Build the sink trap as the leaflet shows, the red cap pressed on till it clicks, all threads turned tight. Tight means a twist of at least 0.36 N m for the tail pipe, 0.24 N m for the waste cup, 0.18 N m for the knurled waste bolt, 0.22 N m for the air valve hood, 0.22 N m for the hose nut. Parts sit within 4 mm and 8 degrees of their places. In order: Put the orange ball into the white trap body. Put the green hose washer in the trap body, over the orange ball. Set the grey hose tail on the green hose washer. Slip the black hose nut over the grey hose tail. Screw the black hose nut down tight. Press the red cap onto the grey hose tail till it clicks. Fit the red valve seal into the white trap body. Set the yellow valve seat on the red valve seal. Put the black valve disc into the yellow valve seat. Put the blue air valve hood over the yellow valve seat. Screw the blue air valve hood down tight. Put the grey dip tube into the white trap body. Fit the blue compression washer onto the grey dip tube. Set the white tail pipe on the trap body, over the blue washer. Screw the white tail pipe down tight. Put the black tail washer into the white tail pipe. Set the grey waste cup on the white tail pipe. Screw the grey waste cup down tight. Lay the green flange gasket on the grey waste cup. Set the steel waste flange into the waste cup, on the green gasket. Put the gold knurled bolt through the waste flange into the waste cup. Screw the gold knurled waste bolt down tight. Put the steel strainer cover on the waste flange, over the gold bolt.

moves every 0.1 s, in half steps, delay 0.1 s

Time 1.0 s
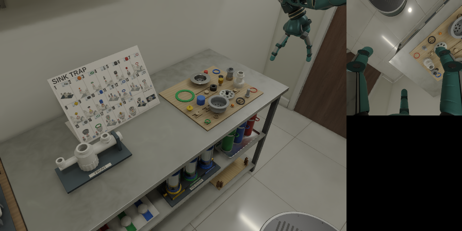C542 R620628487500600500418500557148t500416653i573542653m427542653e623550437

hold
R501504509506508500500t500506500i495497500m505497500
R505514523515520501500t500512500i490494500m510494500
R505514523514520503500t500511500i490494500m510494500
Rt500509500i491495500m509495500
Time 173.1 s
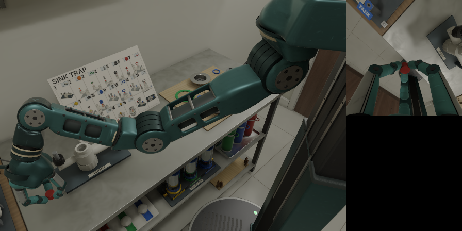C542 R414643332501600501553499585018t500484652i516509652m485509653e482612358

R499500502i491492495m509494495
R492496512500504500500i491492495m509494495
R484490522500508500500i491492495m509494495
R476486534500514500500i491492495m509494495
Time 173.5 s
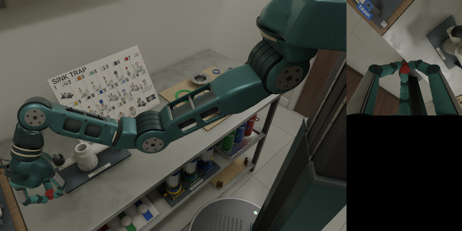C542 R414643333501600501553499584018t500484652i516509652m485509652e482612358

R473486544500520500500i491492495m509494495
R470488551500526500500i491492495m508494495
R469490555499530502500i491492495
R470496557499534502500i491492495
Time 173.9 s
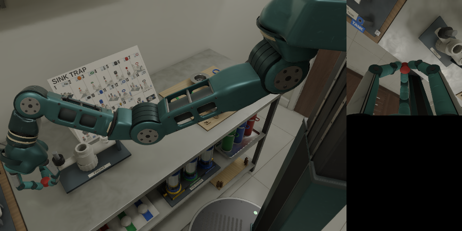C542 R408640342501600500565499576018t500484652i516509652m485509652e479608362

R472500558500536500500i491492495
R474504559500534500500i491492495
R478510560501534503500i491492495m508495496
R480516561501536503500i491492495m508495496
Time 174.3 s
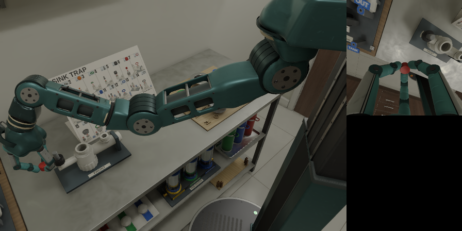C542 R402640354501600500582500557018t500484652i516509652m485509652e478605367

R481520561500536500500i491492495m508495496
R485522563500532500500i491492495m508495496
R487524559502528501500i491492495m508495496
R488526553502522501500i491492495m508495496
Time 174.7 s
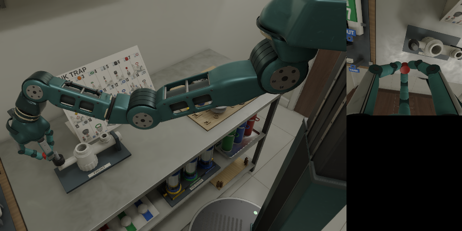C542 R398644367500600500594500534018t500484652i516509652m485509652e478605373

R491524546500514500500i491491495m508495496
R494522530500508500500i491491495m508495496
R498518512i491491495m508495496
R499512502i491491495m508495496
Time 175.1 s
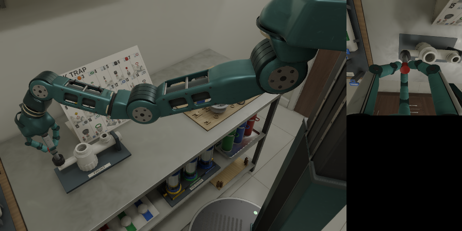C542 R396649377501600500597500523018t500484652i516509652m485509652e477604377

Ri491491495m508495496
Ri491491495m508495496
Ri491491495m508495496
Ri491491495m508495496
Ri491491495m508495496
